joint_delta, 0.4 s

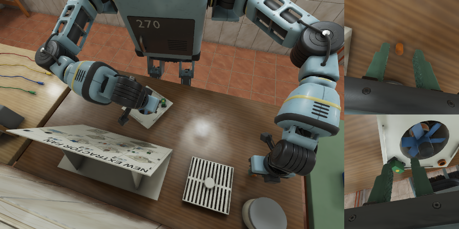R joints 90 14 -78 88 -81 98 91, 392 0 122, -41 11 -91, -28 -96 1, 28. L joints 104 45 -110 64 98 -70 17, 574 412 38, 0 0 -100, 0 100 0, 36. Torso joints 478. Base. Camera 727 149 668, -48 -10 -87, -15 99 -3

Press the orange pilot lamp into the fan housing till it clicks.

R500500500501500500501500 L480493503486496516496500 B500500500
